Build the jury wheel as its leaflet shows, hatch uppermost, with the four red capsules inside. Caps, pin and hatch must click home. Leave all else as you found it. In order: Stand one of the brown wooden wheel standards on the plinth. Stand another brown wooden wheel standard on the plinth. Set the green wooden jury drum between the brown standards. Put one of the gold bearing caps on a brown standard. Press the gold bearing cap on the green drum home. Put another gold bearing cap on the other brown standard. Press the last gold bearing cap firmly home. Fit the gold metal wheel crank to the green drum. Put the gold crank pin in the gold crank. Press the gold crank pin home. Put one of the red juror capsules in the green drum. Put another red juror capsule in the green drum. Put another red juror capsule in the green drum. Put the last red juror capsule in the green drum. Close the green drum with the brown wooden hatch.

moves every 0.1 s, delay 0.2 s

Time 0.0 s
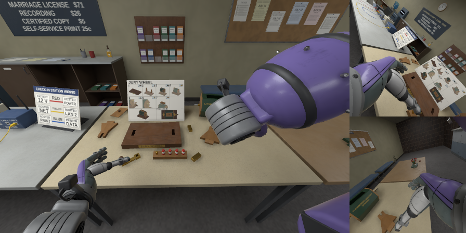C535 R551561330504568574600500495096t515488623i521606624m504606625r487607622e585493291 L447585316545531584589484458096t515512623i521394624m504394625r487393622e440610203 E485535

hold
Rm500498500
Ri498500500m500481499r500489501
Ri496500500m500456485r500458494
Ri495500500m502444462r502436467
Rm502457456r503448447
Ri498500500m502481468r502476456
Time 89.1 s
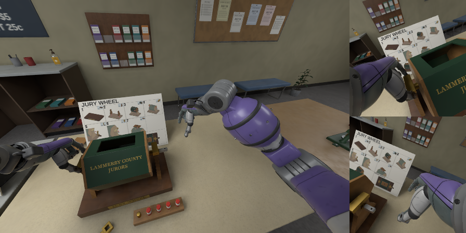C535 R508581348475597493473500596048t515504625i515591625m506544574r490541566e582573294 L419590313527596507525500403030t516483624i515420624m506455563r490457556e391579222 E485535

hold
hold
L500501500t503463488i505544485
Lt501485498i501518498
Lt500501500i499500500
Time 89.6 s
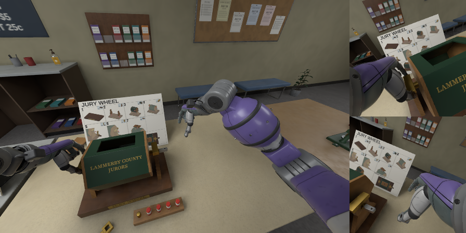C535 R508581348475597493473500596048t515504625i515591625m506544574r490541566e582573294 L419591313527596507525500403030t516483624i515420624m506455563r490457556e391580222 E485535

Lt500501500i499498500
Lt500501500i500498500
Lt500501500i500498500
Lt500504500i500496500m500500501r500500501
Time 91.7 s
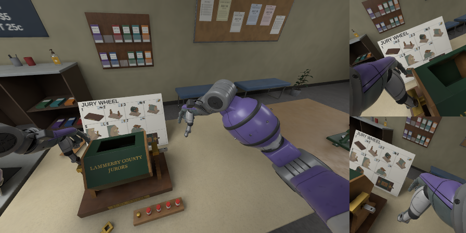C535 R508581348475597493473500596048t515504625i515591625m506544574r490541566e582573294 L416588323526596507524500403053t515501624i515410625m506457574r490459566e392578233 E485535

L501520500t498492501
L502520500t496490501
L503520499t494488501
Lt493487501
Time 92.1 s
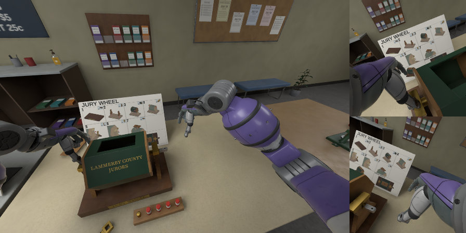C535 R508581349475597493473499596048t515504625i515591625m506544574r490541566e581574294 L415588324526596505525498403055t519503624i515410625m506457574r490459566e392578234 E485535

Lt493486501
L502518500t494489501i500503500
L502508500t496488500i500506500
L502496500t496485500
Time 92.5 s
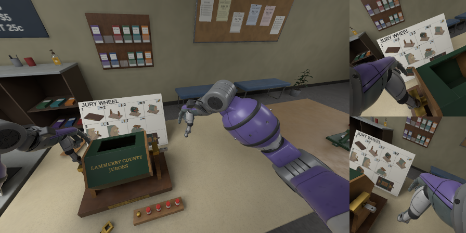C535 R508581349475597493473500596048t515504625i515591625m506544574r490541566e581574294 L415588324526596504525497403054t519502624i515410625m506457574r490459566e392577235 E485535

L500481500504501502500i500506500
L498467499503504503500t499494500i500504500
L493456496501511505500t500498500i500504500
L488450494498518507500t501488499i501514499m500500498r500500498
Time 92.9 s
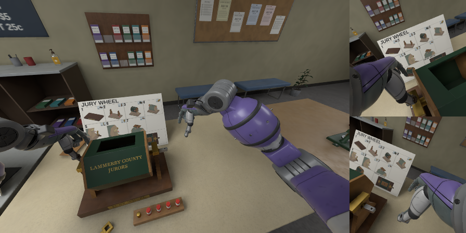C535 R508581348475597493473500596048t515504625i515591625m506544574r490541566e582573293 L416583323525597504523498403037t515489624i515417625m506457574r490459566e391574236 E485535

L485447493496523509500t500498500i500503500m500499500r500501500
L484450491495526509500t500501500i500497500m500500501r500500501
L484459490496528509500t500506501m500500501r500500501e490460512
L485476489496528509500e488464499
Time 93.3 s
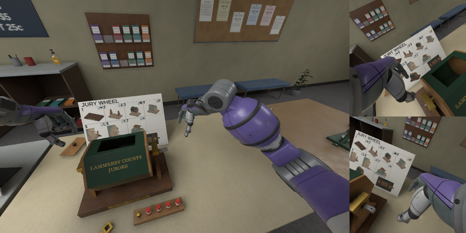C535 R508581348475597493473500596048t515504625i515591625m506544574r490541566e582573294 L410562321514599496496496400027t515483624i516425625m506456573r490460565e387559245 E485535

L485491487497529508500e489473493
L488503486498529507500e492484491
L491510486499529506500e495494492
L494511485499530505500e496496492
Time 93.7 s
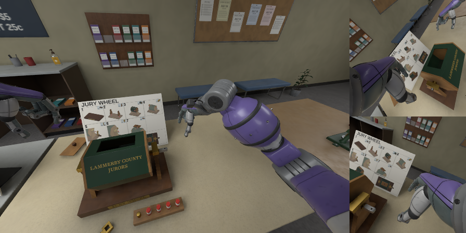C535 R508581348475597493473499596048t515504625i515591625m506544574r490541566e582573294 L404553316500599488461489409035t515488624i515419625m506456574r490460566e384549244 E485535

L499513484500530503500e496497491
L501513483501530502500e496499489
L506515482501530502500
L509516480502530501500e496503487
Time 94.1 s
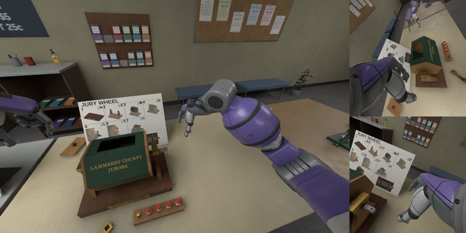C535 R508581348475597493473499596048t515504625i515591625m506544574r490541566e582573294 L401558309486599492423484438035t515488625i515419625m506456574r490460566e381547239 E485535

L514518479503530499500e495502484
L518519479504530498500e496504484
L523520478504530497500
L526522477504529496500
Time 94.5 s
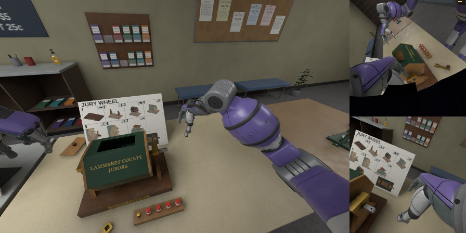C535 R508581348475597493473500596048t515504625i515591625m506544574r490541566e582573294 L406565300484599503404485477035t515488625i515419625m506456574r490460566e379548233 E485535

L530529476505528495500
L532536477506527494500
L532544478506525493500
L530550480506521493500
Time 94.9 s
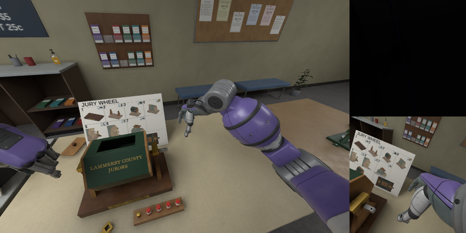C535 R508581348475597493473500596048t515504625i515591625m506544574r490541566e582573294 L418576291493599515402491518035t515488625i515419625m506456574r490460566e379554226 E485535

L527554483505518494500
L525555484505516494500
L524555485505515494500
L522551487504514495500
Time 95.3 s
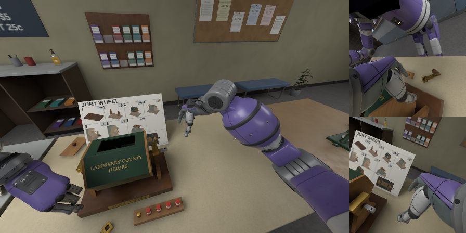C535 R508581348475597493473500596048t515504625i515591625m506544574r490541566e582573294 L429595284507597523410496544035t515488625i515419625m506456574r490460566e380560221 E485535

L518542489503511496500
L513529492503507497500
L506515496502504498500
L502506498
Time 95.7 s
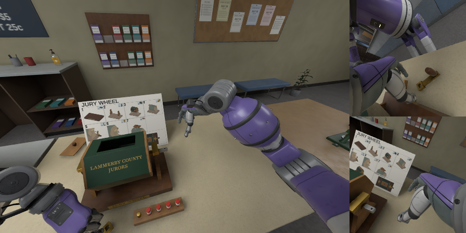C535 R508581348475597493473500596048t515504625i515591625m506544574r490541566e582573294 L439616278519595526421500561035t515488625i515419625m506456574r490460566e384569218 E485535

hold
hold
L501508502t500496500i500502500
L502517503499500501500t500493500i500505500
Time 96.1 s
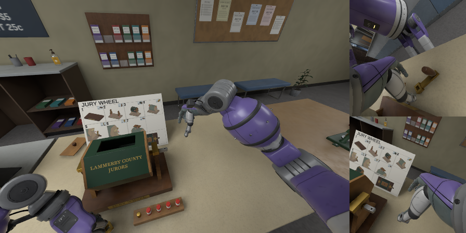C535 R508581348475597493473500596048t515504625i515591625m506544574r490541566e582573294 L441620277522594527423500564035t515488625i515419625m506456574r490460566e384570217 E485535

L503521503
L502521503500501500500t500495500i500505500
L502519502500501500500t500496500i500504500
L502514502t500496500i500504500
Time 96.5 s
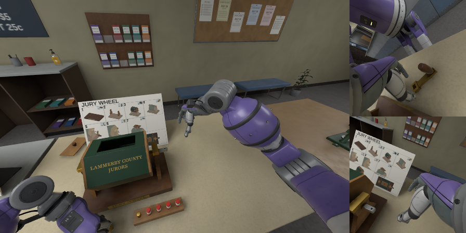C535 R508581348475597493473500596048t515504625i515591625m506544574r490541566e582573294 L442627278521594526423500564027t515482625i515423625m506456574r490460566e387575218 E485535

L501508501t500496500i500504500
Lt500496500i500504500
Lt500496500i500504500
Lt500495500i499504500
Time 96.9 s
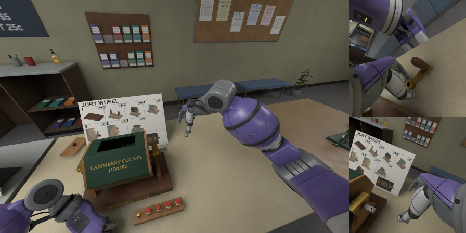C535 R508581348475597493473500596048t515504625i515591625m506544574r490541566e582573294 L442632279521594526424500565021t515478625i515428625m506456574r490460566e388576219 E485535

Lt500494500i499504500
Lt501494500i500505500
Lt501494500i500505500
Lt501493499i500505500
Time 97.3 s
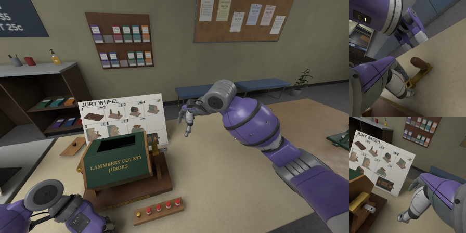C535 R508581348475597493473500596048t515504625i515591625m506544574r490541566e582573294 L442632279521594526424500565015t514474625i515432625m506457574r490460566e388576219 E485535

Lt501498499i500506500
Lt502494498i501505499
Lt502488497i502510497m500500498r500500498
Lt502481495i503515495m500500497r500500497
L499499500m500500497
L498487498i502516495m500500497r500500497
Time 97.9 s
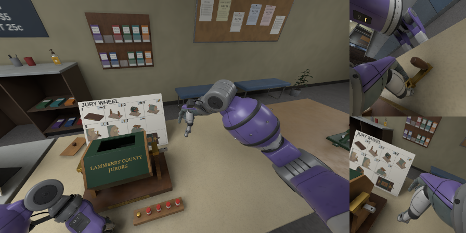C535 R508581348475597493473500596048t515504625i515591625m506544574r490541566e582573294 L442632279522594526424500565011t515471624i515435626m506456573r490460565e388577219 E485535

L495474494t501486496i501514496m500500497r500500497
L490464487t501491498i501509498m500500497
L484460481t500492498i501507498m500500497r500500497
L480460477t501491498i502509498m500500497
